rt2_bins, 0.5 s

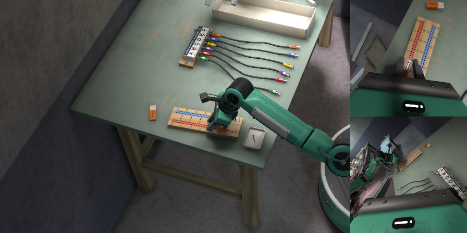R 597 -328 267, 45 71 -54, 59 -69 -42, 110. L 738 -4 41, 47 -17 -86, -35 -94 0, 24. Camera 893 1132 1649, -2 -60 -80, -97 22 -14

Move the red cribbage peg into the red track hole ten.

0 128 128 128 128 128 128 0 124 130 140 127 129 128 162
